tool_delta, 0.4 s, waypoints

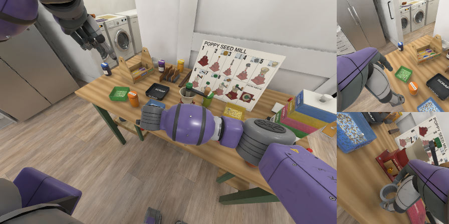R 49 450 300, 38 92 -7, 36 -8 93, 26, tips 16 18 124, 16 74 125, 6 44 64, -10 42 56. L -198 144 371, 22 94 27, 77 0 -64, 44, tips 15 -6 124, 15 -87 125, 6 -44 74, -10 -40 66. Base. Head 18 49. Camera 501, 0 76 65, 100 0 0

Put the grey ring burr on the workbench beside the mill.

R496500502500531512485t502529493i503472491m500500500r500500500 L500500500500500500501t500501500i500500500m500500501r500500500 B500500500
